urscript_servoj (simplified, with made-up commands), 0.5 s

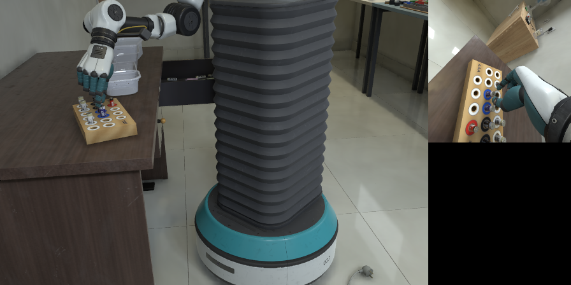R joints 29 4 75 -157 68 130, 590 -101 807, 14 -15 -98, 73 68 0, 10, tips 15 29 124, 15 64 126, 7 45 67, -10 42 59, -21 40 53. Torso joints 343. Base. Camera 1106 797 1141, -65 -63 -42, -68 73 -3
servoj([0.5058, 0.0671, 1.3019, -2.7466, 1.1790, 2.2661])
rq_move(228)
set_thumb([0.015, 0.029, 0.124])
set_index([0.015, 0.064, 0.126])
set_middle([0.007, 0.045, 0.067])
set_ring([-0.010, 0.042, 0.059])
set_little([-0.021, 0.040, 0.053])
set_torso([0.343])
set_base([0.000, 0.000, 0.0000])

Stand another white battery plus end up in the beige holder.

servoj([0.5170, 0.0705, 1.3438, -2.7514, 1.2292, 2.2860])
set_index([0.015, 0.064, 0.125])
set_middle([0.006, 0.045, 0.071])
set_ring([-0.010, 0.041, 0.064])
set_little([-0.022, 0.040, 0.057])
set_base([0.000, 0.000, 0.0002])
